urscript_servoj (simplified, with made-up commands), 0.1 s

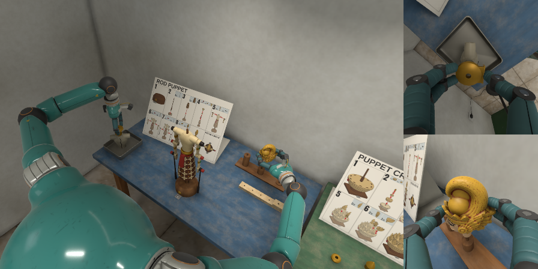R joints 65 44 -24 63 116 -36 22, 750 -171 139, 65 73 -21, 75 -66 1, 71, tips 0 -49 145, 12 33 147, -12 45 147. L joints 44 84 -10 99 -95 99 -112, 461 461 129, 1 0 -100, -69 -72 -1, 39, tips 0 29 145, 12 -28 146, -12 -28 147. Torso joints 403. Base. Camera -80 -380 991, 60 41 -69, 60 -80 4
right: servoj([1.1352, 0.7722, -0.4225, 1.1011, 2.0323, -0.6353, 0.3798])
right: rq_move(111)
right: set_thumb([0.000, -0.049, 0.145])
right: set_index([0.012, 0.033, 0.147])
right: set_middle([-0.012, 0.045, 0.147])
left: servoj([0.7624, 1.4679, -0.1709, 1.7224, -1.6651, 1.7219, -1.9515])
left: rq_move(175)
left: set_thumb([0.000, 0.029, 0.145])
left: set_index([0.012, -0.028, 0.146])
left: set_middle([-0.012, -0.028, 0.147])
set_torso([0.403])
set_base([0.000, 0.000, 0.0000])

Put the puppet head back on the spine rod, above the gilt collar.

right: servoj([1.1388, 0.7822, -0.4216, 1.1084, 2.0346, -0.6465, 0.3878])
right: rq_move(141)
right: set_thumb([0.000, -0.032, 0.145])
right: set_index([0.012, 0.018, 0.144])
right: set_middle([-0.012, 0.030, 0.145])
left: servoj([0.7724, 1.4680, -0.1721, 1.7332, -1.6606, 1.7309, -1.9460])
left: rq_move(205)
left: set_thumb([0.000, 0.013, 0.141])
left: set_index([0.012, -0.016, 0.143])
left: set_middle([-0.012, -0.014, 0.144])
